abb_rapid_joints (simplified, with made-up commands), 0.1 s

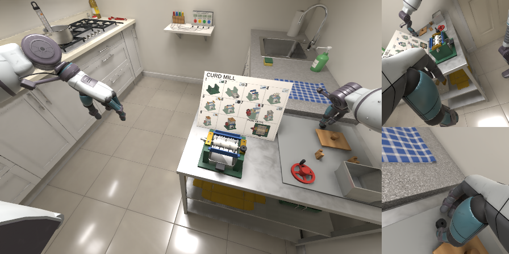R joints 82 54 -95 64 51 -63 85, 798 -624 933, -1 0 -100, 52 -86 0, 34, tips 21 31 153, 33 85 154, 9 85 154. L joints 60 84 -54 114 118 -71 -61, 472 385 1133, 1 0 -100, -9 100 0, 50, tips 21 -9 153, 21 -106 155, 9 -54 92. Torso joints 568. Base. Camera 105 13 1546, 66 11 -75, 16 -99 0
T_ROB_R: MoveAbsJ [82.3,53.7,-95.3,63.7,50.7,-62.9,85.1], v10, fine, tool0;
T_ROB_R: g_MoveTo 34.0;
T_ROB_R: Set_thumb [21.3,30.9,152.9];
T_ROB_R: Set_index [33.3,85.5,154.4];
T_ROB_R: Set_middle [9.2,85.1,154.4];
T_ROB_L: MoveAbsJ [60.0,84.2,-53.9,114.5,118.0,-70.8,-61.2], v10, fine, tool0;
T_ROB_L: g_MoveTo 50.3;
T_ROB_L: Set_thumb [21.3,-9.5,153.1];
T_ROB_L: Set_index [21.4,-106.1,154.8];
T_ROB_L: Set_middle [8.9,-54.3,92.5];
Set_torso [568.4];
Set_base [0.0,0.0,0.0];

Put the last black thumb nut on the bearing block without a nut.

T_ROB_R: MoveAbsJ [81.0,53.6,-95.3,63.5,49.3,-61.3,86.2], v150, fine, tool0;
T_ROB_R: g_MoveTo 34.5;
T_ROB_R: Set_thumb [21.1,30.8,153.0];
T_ROB_R: Set_index [33.3,85.4,154.4];
T_ROB_L: g_MoveTo 50.4;
T_ROB_L: Set_thumb [21.5,-9.4,153.2];
T_ROB_L: Set_index [21.4,-105.9,154.8];
T_ROB_L: Set_middle [8.9,-54.3,92.6];
